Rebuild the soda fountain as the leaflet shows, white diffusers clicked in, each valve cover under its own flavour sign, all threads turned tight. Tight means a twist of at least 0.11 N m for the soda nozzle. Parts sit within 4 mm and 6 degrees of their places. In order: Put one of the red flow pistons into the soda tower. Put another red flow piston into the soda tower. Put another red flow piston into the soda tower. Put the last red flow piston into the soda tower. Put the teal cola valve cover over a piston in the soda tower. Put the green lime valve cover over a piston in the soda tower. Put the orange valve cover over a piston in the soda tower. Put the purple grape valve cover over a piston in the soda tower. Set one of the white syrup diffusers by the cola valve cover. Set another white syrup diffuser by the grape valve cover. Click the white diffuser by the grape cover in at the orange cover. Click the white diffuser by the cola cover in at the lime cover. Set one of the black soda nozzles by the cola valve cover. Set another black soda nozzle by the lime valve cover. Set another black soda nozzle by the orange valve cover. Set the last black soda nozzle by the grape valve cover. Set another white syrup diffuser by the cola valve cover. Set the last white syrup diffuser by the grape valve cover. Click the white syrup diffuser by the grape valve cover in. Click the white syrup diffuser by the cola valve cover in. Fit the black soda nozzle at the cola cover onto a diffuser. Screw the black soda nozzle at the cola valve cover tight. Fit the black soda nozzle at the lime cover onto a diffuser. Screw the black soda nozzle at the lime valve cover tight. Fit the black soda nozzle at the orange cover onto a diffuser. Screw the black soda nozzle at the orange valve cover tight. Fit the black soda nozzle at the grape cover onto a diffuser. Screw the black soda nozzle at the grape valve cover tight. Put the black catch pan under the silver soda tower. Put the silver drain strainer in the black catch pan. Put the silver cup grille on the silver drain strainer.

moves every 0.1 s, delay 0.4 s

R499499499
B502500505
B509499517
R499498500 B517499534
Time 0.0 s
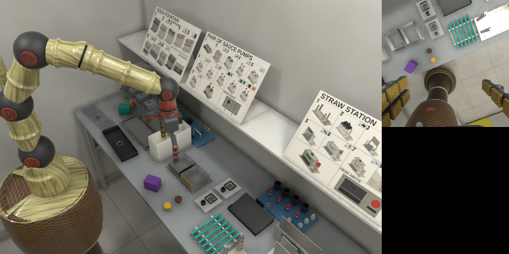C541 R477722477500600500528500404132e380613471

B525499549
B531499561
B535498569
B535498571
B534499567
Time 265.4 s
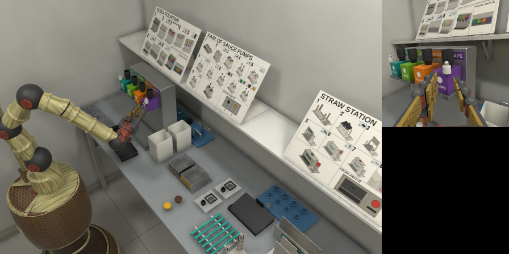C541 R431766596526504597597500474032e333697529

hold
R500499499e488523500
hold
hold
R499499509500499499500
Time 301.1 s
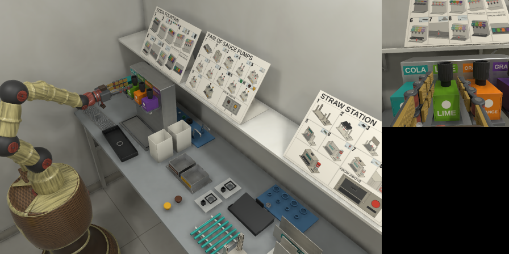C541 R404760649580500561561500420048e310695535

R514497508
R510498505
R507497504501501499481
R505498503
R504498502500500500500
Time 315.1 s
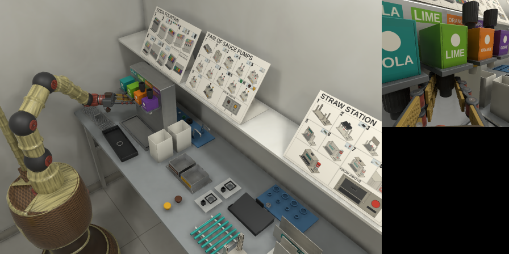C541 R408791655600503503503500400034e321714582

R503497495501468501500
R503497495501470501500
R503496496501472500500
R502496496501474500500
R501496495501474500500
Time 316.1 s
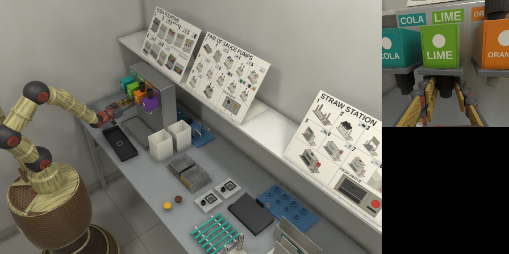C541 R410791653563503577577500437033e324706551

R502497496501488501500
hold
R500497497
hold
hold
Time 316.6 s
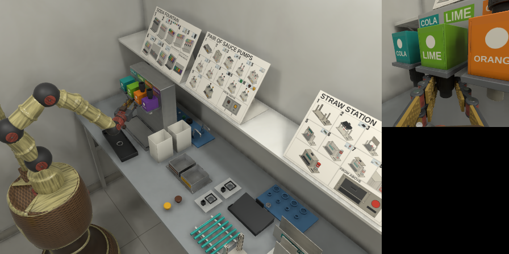C541 R411791652527503596596500473033e335708549

R500497497501500500511
hold
hold
hold
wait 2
R499498494
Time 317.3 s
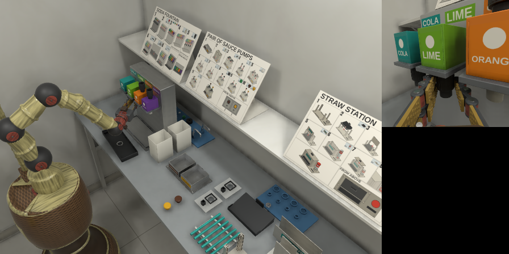C541 R411791652526503597597500474033e337708549

R494497479500501500500
R487495464501505500500
R478491456501511500500
R476484457501517499503
R483474464500521499500
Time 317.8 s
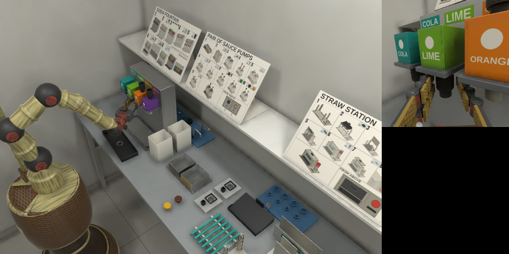C541 R411791651526503597597501474044e337708549

R496463474500523499504
R511450484501525499500
R521444492501525499500
R526448498500523500500
R526460504500519500500
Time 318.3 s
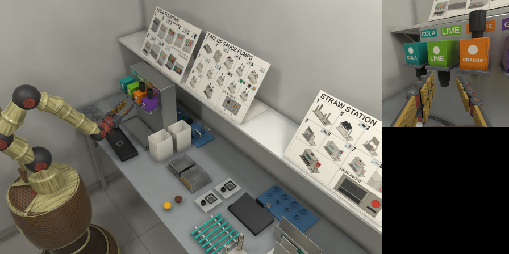C541 R402785632546502589589500454044e317701536

R523478508500511500500
R517492509
R509498505
R501497500501501500500
R498497498
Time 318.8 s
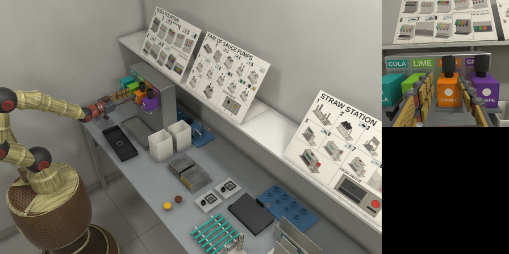C541 R412761629577500564564500423048e303696525

hold
hold
hold
R508498503500500499500
R514497508
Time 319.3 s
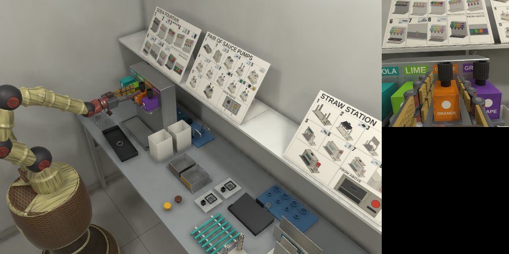C541 R416759631580500560560500420048e305696528

R517498510501501499500
R514499509
R510498506
R508496504500500500481
R505497502
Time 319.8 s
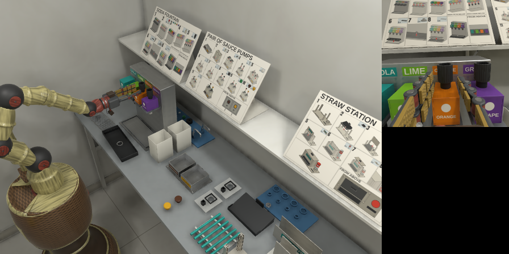C541 R419759633580500560560500420048e308696531

R504498501
hold
hold
hold
hold
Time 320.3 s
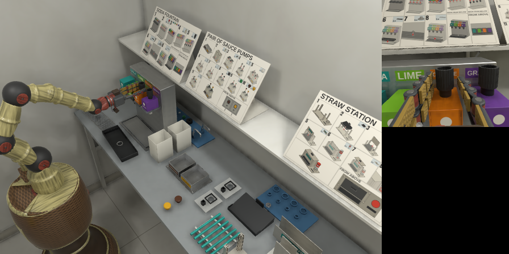C541 R425759637580499560560500420048e312696535

hold
hold
R490492492500502500500
R479487484500505500500
R466488476500508500500
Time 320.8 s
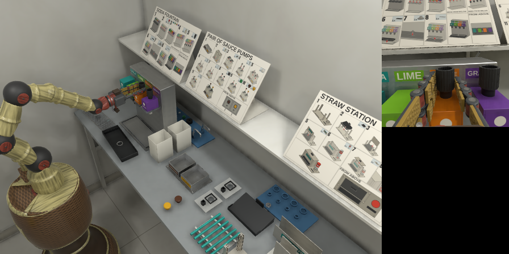C541 R425759638580499560560500420034e313697536

R462499472500510500500
R465516475500512500500
R473533481500513500500
R482549489500513500500e521505536
R489558494500513500500e526512554
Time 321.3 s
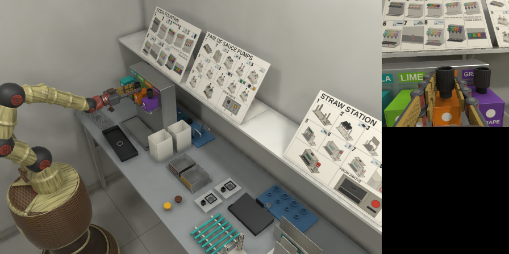C541 R417756633584499555555500416034e307695529

R496562500500513500500e527518568
R502562504499514500500
R512556510499514500500
R520549516500513500500
R529535520500512500500
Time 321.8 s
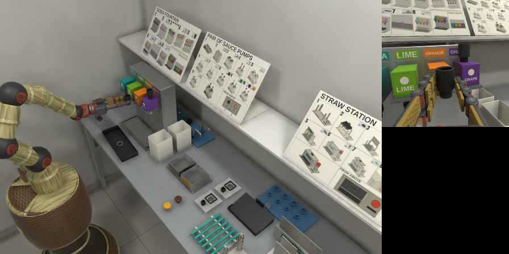C541 R405774625593499536536501407034e310697537

R532520521500511501500
R528503517500509501500
R520493511501506501500
R510491505501503500500
hold
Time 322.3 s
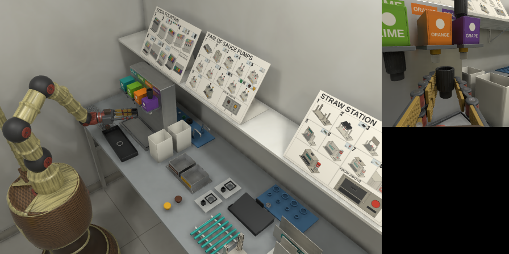C541 R412801632599499512512500401034e324713572

R500498499
hold
hold
hold
R500492499498500501500
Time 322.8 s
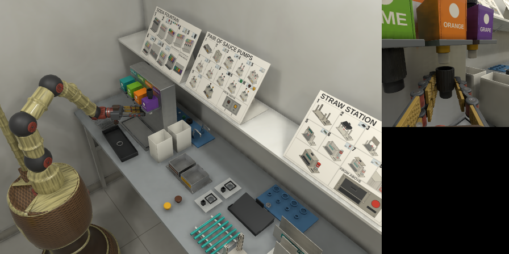C541 R421801637600500502502500400034e328716580

R501485499497500502500
R501481499498500502500
R500482499
R500483499
R500484499
R500489499
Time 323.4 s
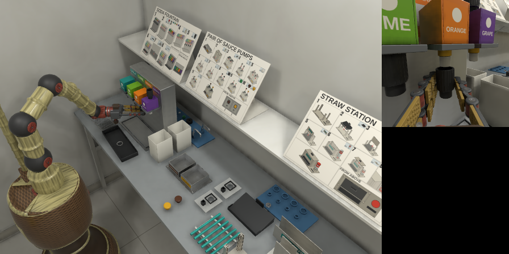C541 R422799638600501502502498400034e328715578

R500494498500499500500
R500497498500492500500
R500497497500485500500
R501497496500477500500
R501497496500472500500
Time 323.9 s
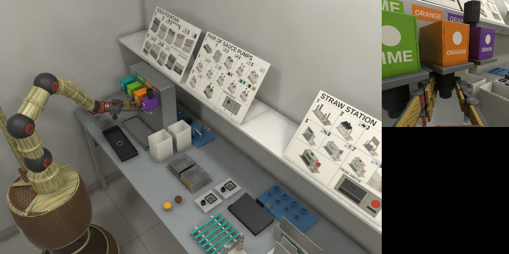C541 R422792638600502502502498400034e326710574

R501497496500471500500
R501497497501473500500
R501497497501474500500
R501497497500475500500
R502497497500475500500
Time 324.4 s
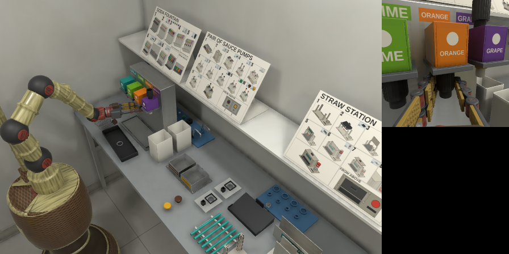C541 R422792637594502533534498406034e325706560

R502497498501475500500
R502497498501474500500
R502497498501474500500
R501497498501477500500
R501497499501482500500
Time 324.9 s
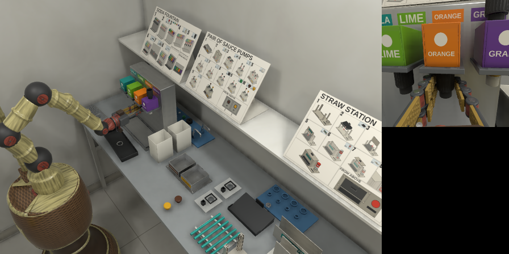C541 R423791636567503574574498433034e329705547

R500498499501490500500
hold
hold
hold
R500498498500500500510
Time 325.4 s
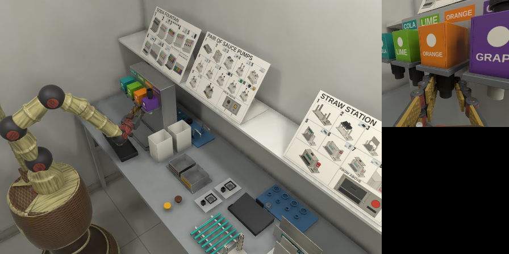C541 R424791635529503596596498471034e344708544

R500498498500501500500
R500498498500507500500
R499498499500514500500
R497498500500522500500
R496498501500527499500
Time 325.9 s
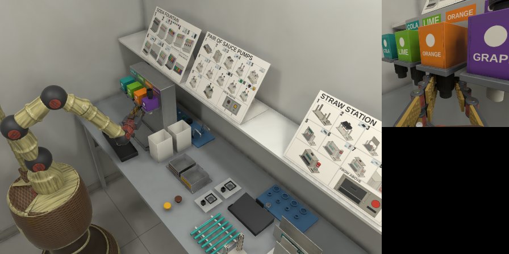C541 R424791635527502596596498474033e345708544

R496499501499528500500
R497499501499528500500
R498499501500528500500
R498500501500527500500
R498500501499527500500
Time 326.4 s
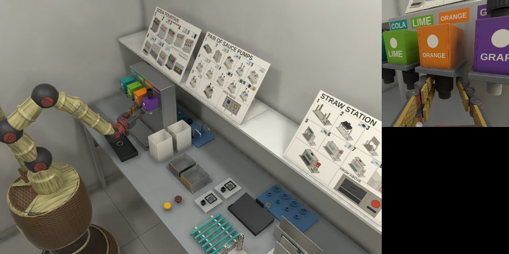C541 R424791635552502586586498448044e334706545

R498499501499528500500
R498499501500530500500
R499499502500531499500
R498500502499528499500
R498499501499522500485
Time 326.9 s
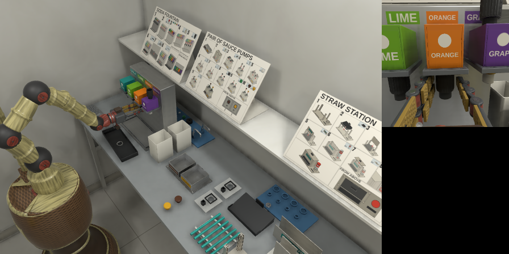C541 R423791636585502552552498415044e325706552

R498498499500513500500
hold
hold
hold
hold
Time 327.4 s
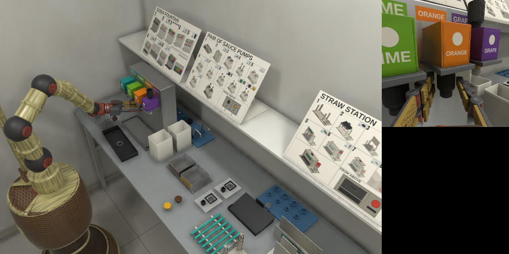C541 R422792638600502507507497400044e325710571

hold
hold
hold
hold
hold
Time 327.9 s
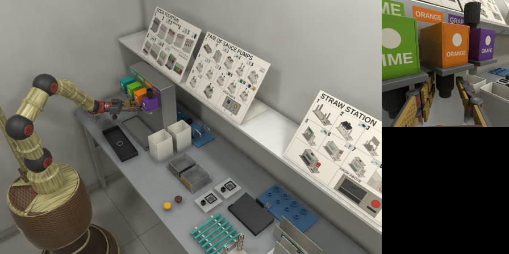C541 R422791638600502503503497400043e325711573

hold
hold
R501498498500494500500
R501498497500486500500
R502497496500477500500
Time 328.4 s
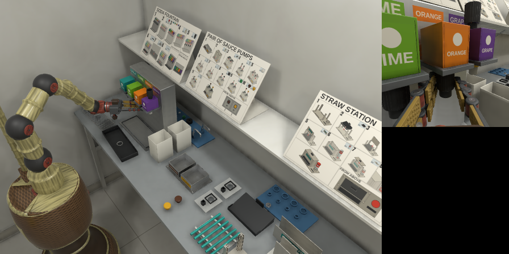C541 R422792638600502503503497400033e325711573

R502497496501472501500
R502497496500471501500
R503497496500474501500
R503497497500475500500
R503497497501476500500
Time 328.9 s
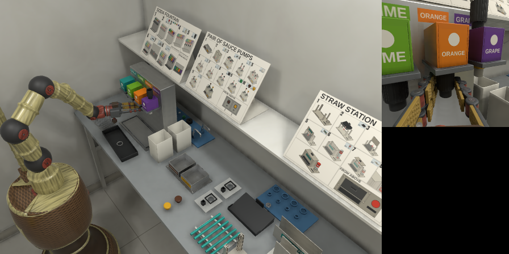C541 R422791637596502527527497404033e325708565

R503497497501475500500
R503497497501475500500
R503497498501474500500
R503497498501474500500
R503497498501476500500
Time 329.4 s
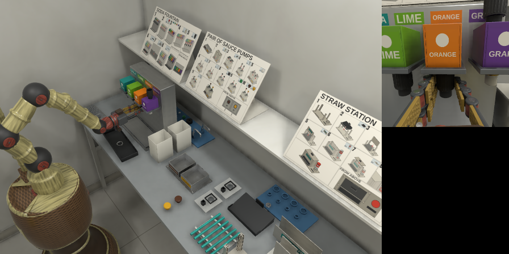C541 R423791636572502570570498428033e326706547

R503497498501481500500
R502497498501489500500
R501497498501496500510
hold
hold
